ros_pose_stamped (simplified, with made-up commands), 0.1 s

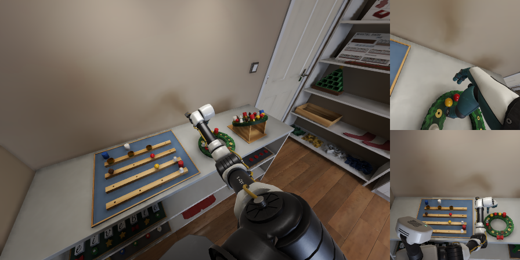R 562 -560 924, 0 -1 -100, 78 -62 1, 71, tips 14 4 124, 23 89 125, 6 89 126, -10 40 65, -22 40 58. Base. Camera 71 -63 1473, 58 -53 -63, -66 -75 2
pose: {position: {x: 0.5617, y: -0.5603, z: 0.9242}, orientation: {x: 0.900, y: 0.436, z: 0.001, w: 0.004}}
gripper: {position: 0.0706}
thumb: {thumb_x: 0.0145, thumb_y: 0.0037, thumb_z: 0.1240}
index: {index_x: 0.0234, index_y: 0.0894, index_z: 0.1252}
middle: {middle_x: 0.0058, middle_y: 0.0892, middle_z: 0.1256}
ring: {ring_x: -0.0101, ring_y: 0.0404, ring_z: 0.0652}
little: {little_x: -0.0218, little_y: 0.0396, little_z: 0.0576}
base: {forward: 0.0000, left: 0.0000, turn_left: 0.000}

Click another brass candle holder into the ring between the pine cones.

pose: {position: {x: 0.5825, y: -0.5026, z: 0.9241}, orientation: {x: 0.882, y: 0.471, z: -0.001, w: -0.001}}
thumb: {thumb_x: 0.0146, thumb_y: 0.0038, thumb_z: 0.1240}
index: {index_x: 0.0233, index_y: 0.0893, index_z: 0.1252}
middle: {middle_x: 0.0057, middle_y: 0.0894, middle_z: 0.1256}
ring: {ring_x: -0.0102, ring_y: 0.0404, ring_z: 0.0661}
little: {little_x: -0.0208, little_y: 0.0395, little_z: 0.0593}
base: {forward: 0.0001, left: -0.0001, turn_left: 0.000}
